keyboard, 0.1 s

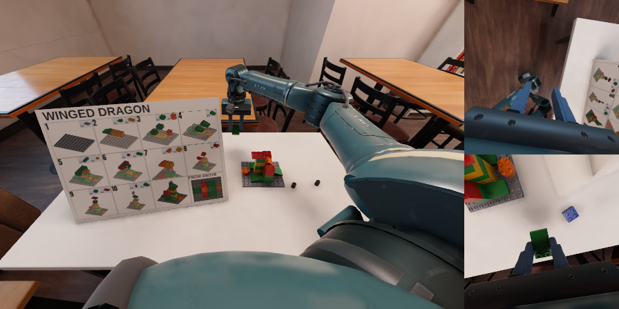R 16 387 572, 0 100 0, -100 0 3, 30. L -431 257 -10, 0 100 0, 10 0 100, 40. Base. Head -30 44. Camera 503, 0 69 72, 100 0 0

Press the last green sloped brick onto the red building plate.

R> d8 r10 s16 e10 x30
